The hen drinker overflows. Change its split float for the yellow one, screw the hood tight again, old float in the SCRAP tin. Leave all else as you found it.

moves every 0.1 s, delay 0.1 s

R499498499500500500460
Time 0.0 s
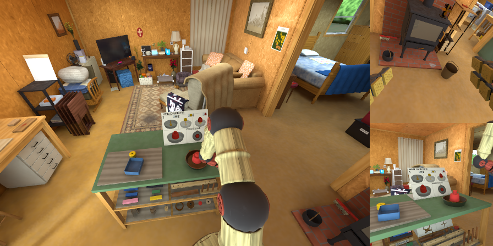C539 R590695368588537472490456411132e532574342

R497498502501501501460
R492499508503503504460
R485500515504506507500
R480500522506508510500
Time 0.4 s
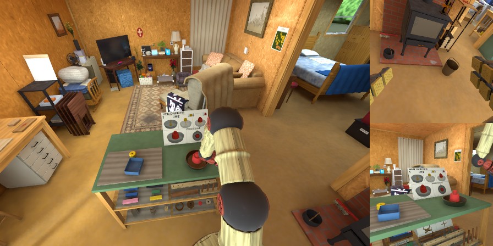C539 R588695371586541470489458410131e531573342

R476501527507510512460
R474501529508511513460
R473501530509511513460
R473501530510510513460
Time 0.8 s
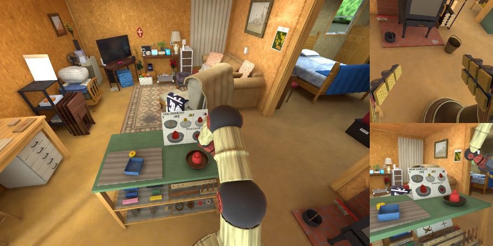C539 R579696381575555464483464408108e531572343

R473501530510510513460
R473501530510511513467
R473502530510511513500
R473503531510511512500
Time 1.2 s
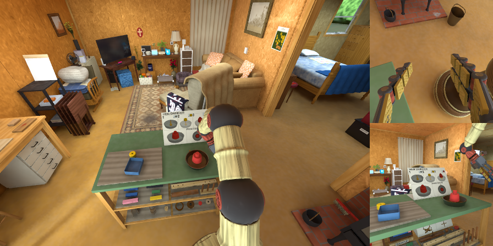C539 R567697396556574463473474407066e532572345

R473503531511510512500
R473503531511510512500
R473502531512511511500
R472503530512511511500
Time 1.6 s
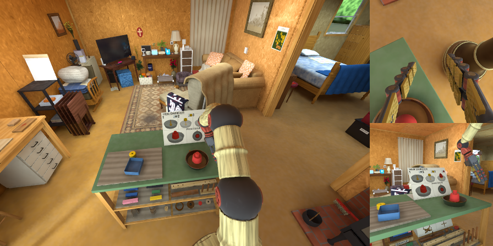C539 R555699409537587468463482409056e533574347

R472503531512511511500
R473504531512511511500
R473505531513511511500
R473504531513510510500
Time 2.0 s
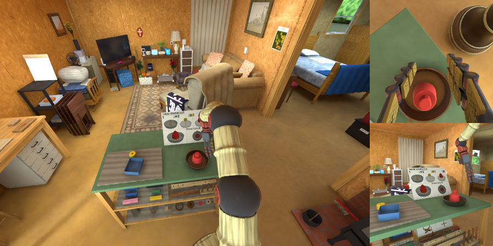C539 R544701423519596479451490414056e533576349

R474503529513510509500
R476504527512510509500
R480503523510508507500
R484502518508506506500
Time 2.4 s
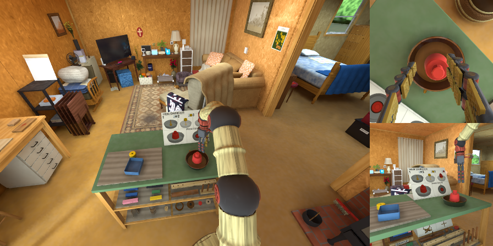C539 R534703436505600494439498421056e533578350

R489501510506504504500
R495500503
hold
R500498498
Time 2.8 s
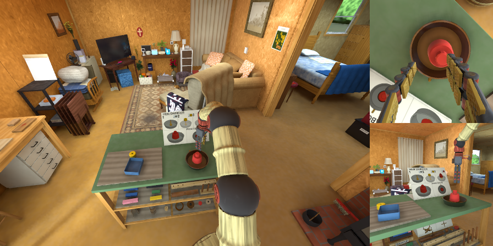C539 R530704440500600500436500423056e533578350

hold
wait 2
R499497497
R499497496
hold
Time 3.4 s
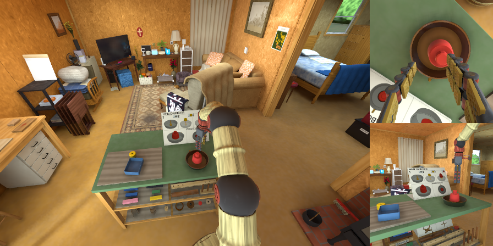C539 R530704440500600500436500423056e533578350

hold
hold
R495505497500500500494
R490512494
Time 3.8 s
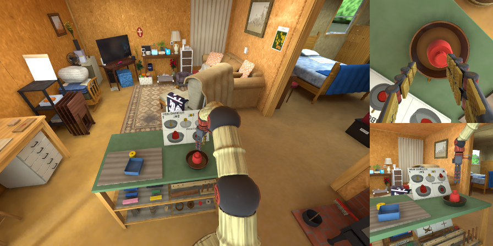C539 R530704440500600500436500423056e533578350

R486522492
R485526492
R489529493
R494527496
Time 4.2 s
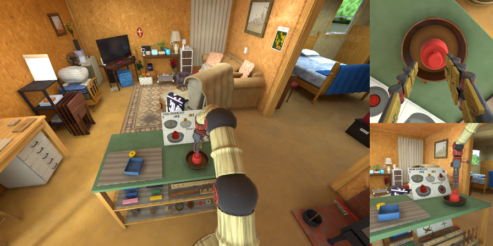C539 R525713438500600499436500423050e530582352

R498521498
R500515498
R500506499
hold
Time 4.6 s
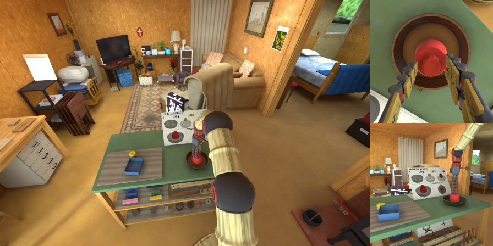C539 R524723437500600500436500423050e530587354

R499498498
hold
R500499498500500500460
R500498499500500500460
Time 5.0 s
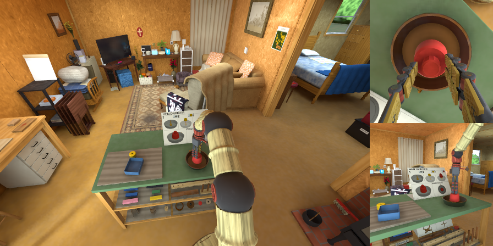C539 R524724437500600500436500423050e530587355

R500498499500500500460
hold
R499498498500500500460
R499498498500500500460
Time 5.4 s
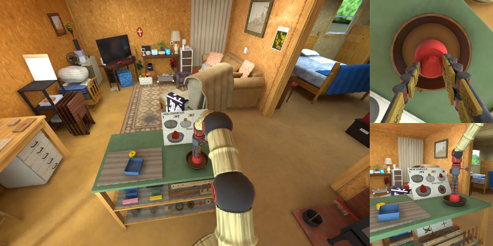C539 R524724437500600500436500423037e530587355

hold
hold
hold
hold
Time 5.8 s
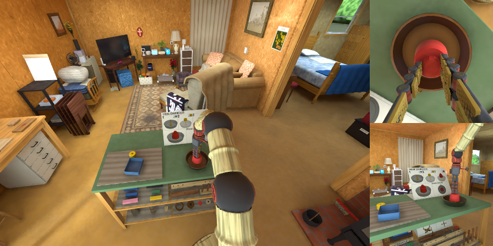C539 R524724437500600500436500423032e529587355

R499498498500496500500
R500498498500477500500
R500499498500455500500
R500499498500444500500
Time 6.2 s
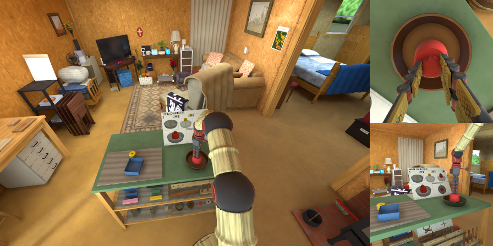C539 R524724437500600500454500411032e529587355

R500499498500443501500
R500499498500443501500
R500500498500443500500
R500500498500443500500
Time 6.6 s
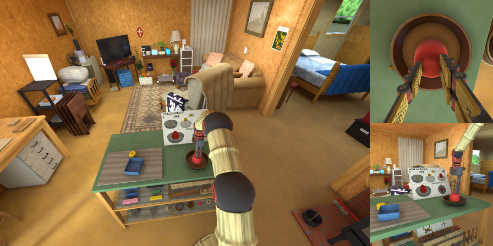C539 R524724437500600500535500406032e530587355

R500500498500443500500
R500500498500443500500
R500500499500446501500
R500500499500466501500
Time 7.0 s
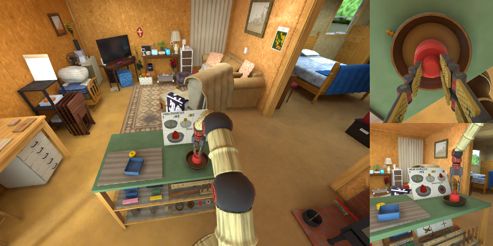C539 R524724437500600500588500453032e530587355

R499500499500487500500
hold
hold
R500500499501501500511
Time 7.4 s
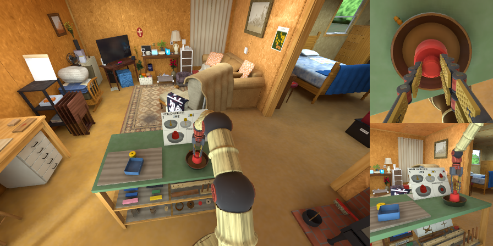C539 R524724437500600499598500483032e529588355

hold
hold
hold
R499499499
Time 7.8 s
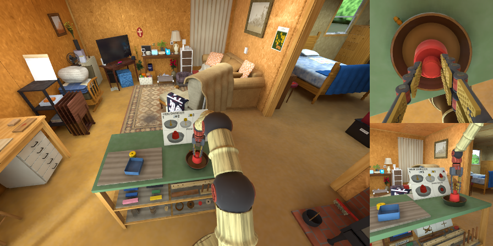C539 R524724437500600500598500482037e530588355

hold
R499497498500504500500
R500497498500523500500
R500498499500544500500
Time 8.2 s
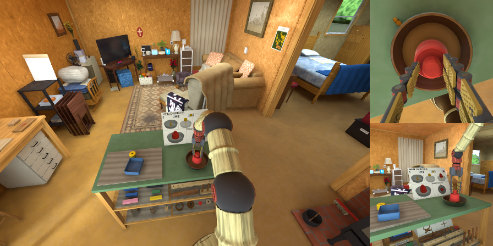C539 R524724437500600500597500476043e529588355

R500498499500555500500
R500498499500557500500
R500498498500557500500
R499498498500557499500
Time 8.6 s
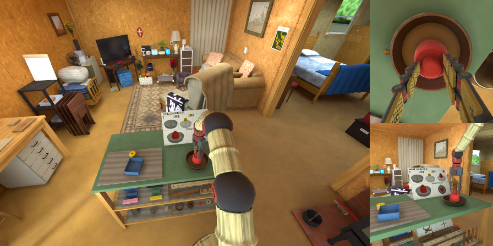C539 R524724437500600500552500414043e530588355

R499498499500557499500
R499498499500557499500
R500498499500557500500
R500498499501557500500
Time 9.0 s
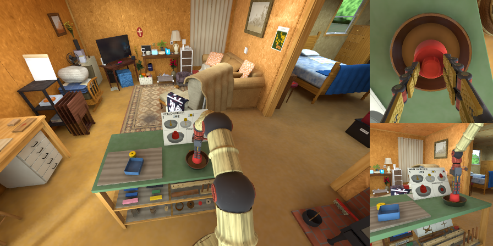C539 R524724437500600500481500402043e530588355

R500497499501557499500
R499497498500557499500
R499498498500557500500
R500498498500557500500
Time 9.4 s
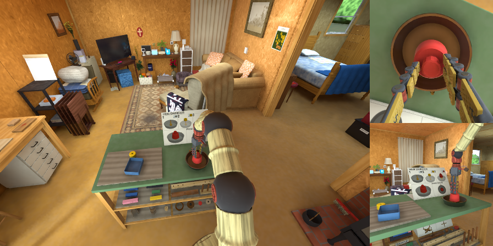C539 R524724437500600500409500458043e529588354

R500498498500557500500
R500498499500557500500
R500498499500557500500
R500498498500557500500
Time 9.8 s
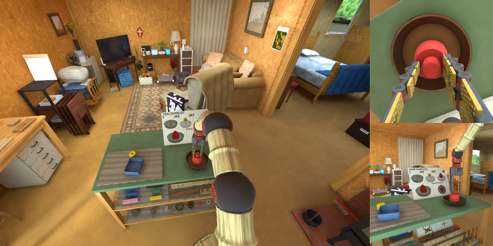C539 R524724437500600500408500539043e530588354

R499498498500557500500
R499498498500557500500
R499497499500556499500
R500498499500556499500
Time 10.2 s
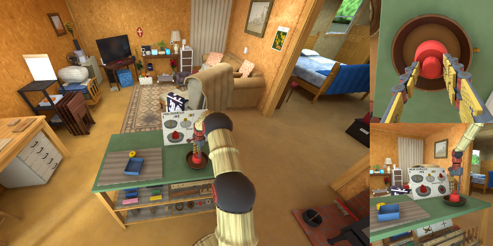C539 R524724437500600500467500594043e530588354

R499498499501557500500
R500498498501557500500
R500497498500557500500
R500498498500557500500
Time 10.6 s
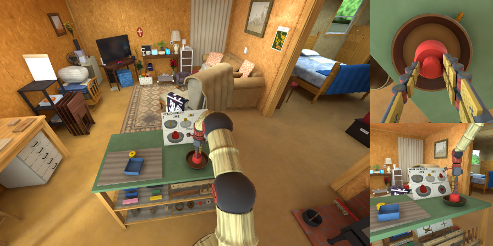C539 R524724437500600500547500588043e530588354

R499498499500557500500
R499498499500553499500
R499498499500534499500
R499498498500513500500
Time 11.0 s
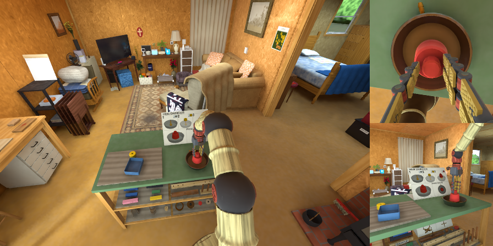C539 R524724437500600500596500529043e530588354

hold
hold
R500498499500499500460
R500498499500500500460
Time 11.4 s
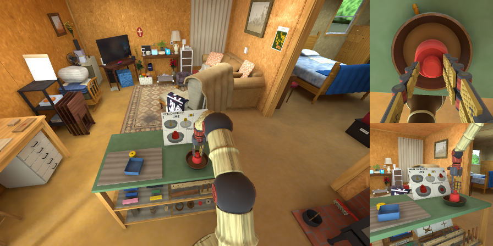C539 R524724437500600500597500524043e530588354

R500498499501500500460
hold
R499498498500500500460
hold
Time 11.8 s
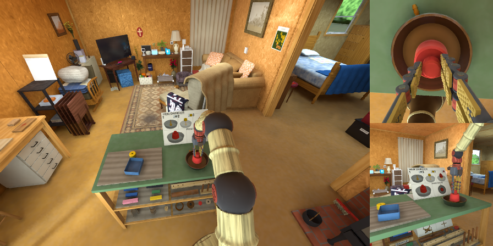C539 R524724437500600500597500525034e530588354

hold
hold
hold
hold
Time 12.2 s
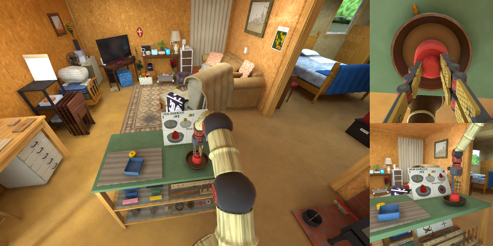C539 R524724437500600500597500524032e530588354

R499498498500496500500
R499498498500476500500
R499498498500456500500
R499498498500445500500
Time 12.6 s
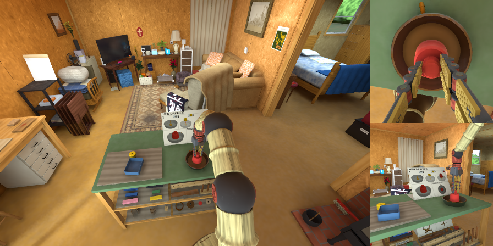C539 R524724437500600500589500546032e529588354

R499498498500443500500
R499498498500443500500
R499498498500443500500
R499498498500442501500
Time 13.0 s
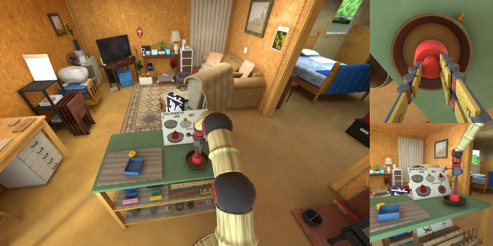C539 R524724437500600500527500596032e529588354

R499498498500442501500
R499498498500443501500
R499498498500443500500
R499498498500443500500
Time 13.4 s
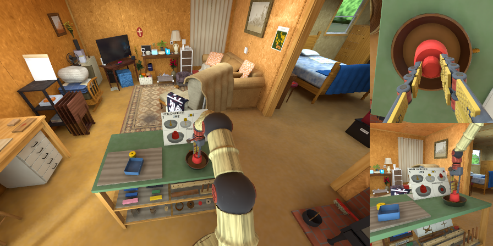C539 R524724437500600500446500584032e529588354

R499498498500443501500
R499498498499443501500
R499498498499443500500
R499498498500443500500
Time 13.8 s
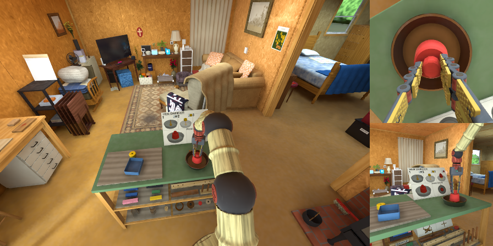C539 R524724437500600500401500516032e529588354

R499498498500443501500
R499498498500443500500
R499498498500443500500
R499498498500443501500
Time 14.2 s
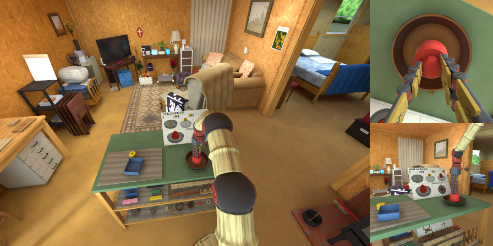C539 R524724437500600500422501438032e529588354

R499498498500443501500
R499498498499443500500
R499498498499443500500
R499498498499443500500
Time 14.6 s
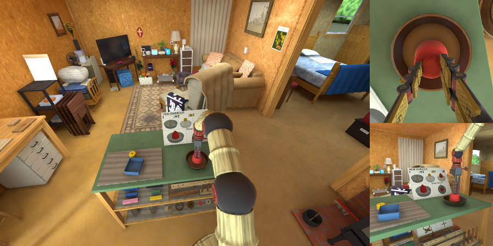C539 R524724437500600500484501401032e529588354

R499498498499443501500
R499498498499443501500
R499498498500443500500
R499498498500443500500
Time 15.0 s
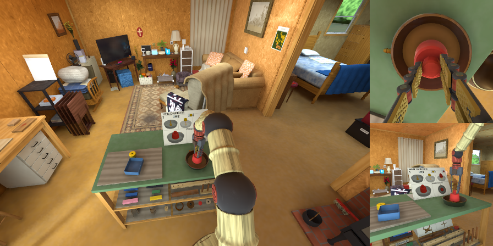C539 R524723437500600500570500429032e529588354

R499498498500447500500
R499498498500467500500
R499498498500488500500
R499498498500498500500
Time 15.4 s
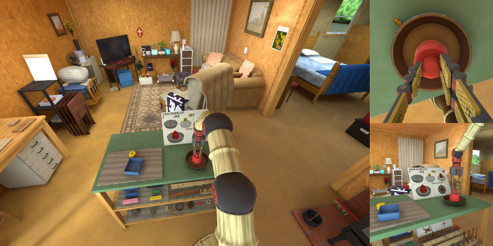C539 R524723437500600500598500482032e529588354

hold
R499498498500500500511
hold
hold
hold
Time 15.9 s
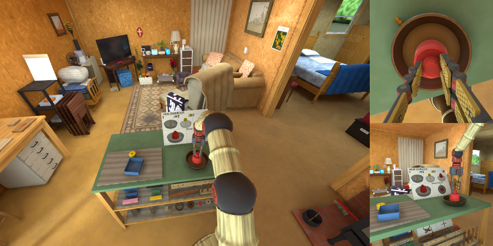C539 R524723437500600500599500483032e529588354

hold
R500498499500501500500
R501499499500505500500
R501499499500524500500
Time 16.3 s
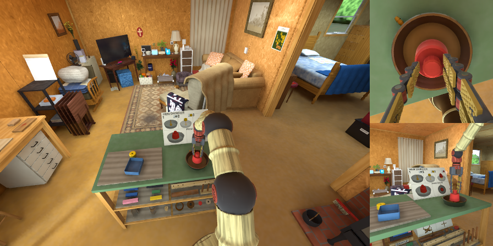C539 R524723437500600500598500482043e530588354

R500498498500544500500
R499497498500555500500
R499498498500557500500
R499498499500557499500
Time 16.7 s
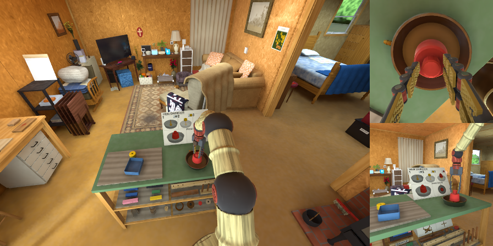C539 R524723437500600500568500427043e530588354

R500498499500557499500
R500498499500557500500
R500499498500557500500
R500498499500557500500
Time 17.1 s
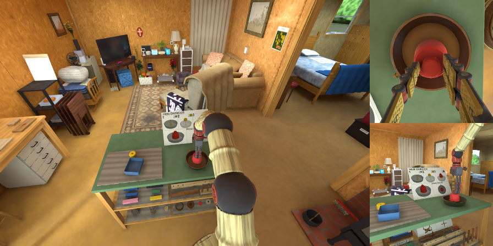C539 R524723437500600500491500400043e530588354

R499498499500557499500
R499498499500557499500
R499498498500557500500
R500498498500557500500
